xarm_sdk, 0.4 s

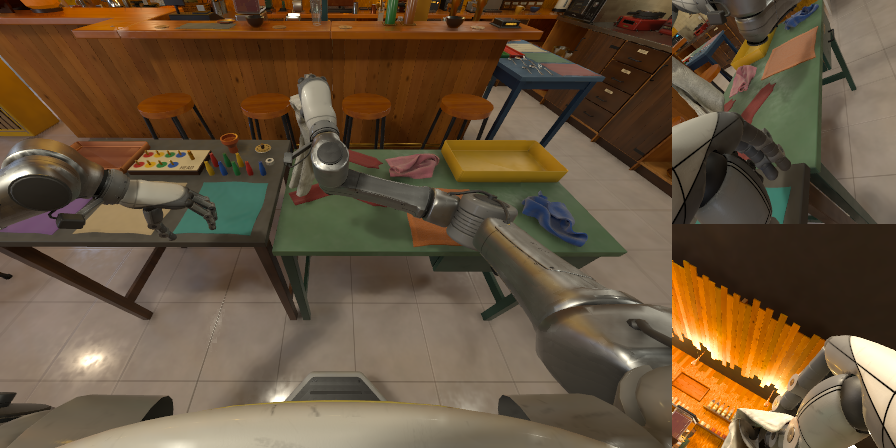R 743 78 1190, 94 21 -26, 25 6 97, 0, tips 17 40 135, 24 55 136, 6 55 137, -12 52 132. L 461 343 1000, 0 0 -100, -50 87 0, 69, tips 12 -8 134, 25 -94 135, 7 -93 135, -11 -94 131. Base. Head 0 50. Camera 132 3 1415, 64 0 -77, 0 -100 0
right.set_servo_cartesian([742.7, 77.5, 1190.4, 104.9, 0.3, 102.5])
right.set_gripper_position(0)
right.move_thumb(16.7, 39.8, 135.1)
right.move_index(23.9, 55.1, 135.9)
right.move_middle(6.5, 55.0, 136.7)
right.move_ring(-11.5, 51.6, 131.8)
left.set_servo_cartesian([461.3, 342.7, 999.7, 180.0, 0.2, -150.3])
left.set_gripper_position(568)
left.move_thumb(11.6, -8.1, 134.1)
left.move_index(25.0, -93.7, 135.5)
left.move_middle(6.6, -93.4, 135.4)
left.move_ring(-11.5, -94.2, 131.4)
base.move(0.0, 0.0, 0.0)
head.move(-0.1, 49.9)

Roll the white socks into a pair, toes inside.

right.set_servo_cartesian([748.5, 80.3, 1179.6, 105.0, 0.1, 103.8])
right.move_thumb(19.4, 65.4, 125.5)
right.move_index(21.7, 40.8, 129.9)
right.move_middle(5.8, 45.5, 131.9)
right.move_ring(-11.5, 51.5, 131.8)
left.set_servo_cartesian([461.2, 342.7, 999.7, 180.0, 0.2, -150.3])
left.move_thumb(11.4, -7.7, 134.0)
left.move_index(25.0, -94.1, 135.5)
left.move_middle(6.5, -93.3, 135.5)
left.move_ring(-11.4, -94.7, 131.3)
base.move(0.2, 0.0, 0.0)
